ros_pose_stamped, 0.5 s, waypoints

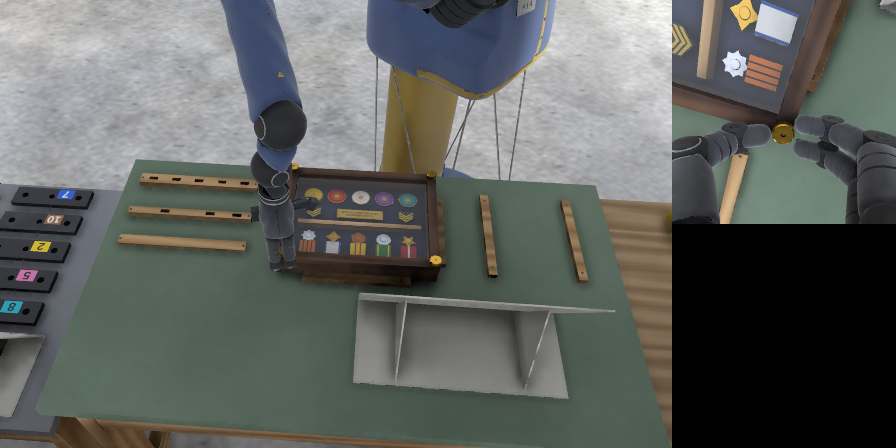R 132 -898 65, 0 0 -100, 81 -58 0, 24, tips 0 -26 159, 15 21 160, -15 22 160. Base. Camera 735 -1365 1094, -43 46 -78, 72 69 1
pose: {position: {x: 0.1319, y: -0.8979, z: 0.0652}, orientation: {x: -0.890, y: -0.456, z: 0.001, w: 0.002}}
gripper: {position: 0.0242}
thumb: {thumb_x: 0.0000, thumb_y: -0.0257, thumb_z: 0.1590}
index: {index_x: 0.0152, index_y: 0.0206, index_z: 0.1595}
middle: {middle_x: -0.0152, middle_y: 0.0215, middle_z: 0.1604}
base: {forward: 0.0000, left: 0.0000, turn_left: 0.000}

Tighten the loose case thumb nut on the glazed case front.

pose: {position: {x: 0.1310, y: -0.8981, z: 0.0654}, orientation: {x: -0.572, y: -0.821, z: 0.002, w: 0.002}}
gripper: {position: 0.0241}
thumb: {thumb_x: 0.0000, thumb_y: -0.0247, thumb_z: 0.1590}
index: {index_x: 0.0152, index_y: 0.0220, index_z: 0.1595}
middle: {middle_x: -0.0152, middle_y: 0.0230, middle_z: 0.1603}
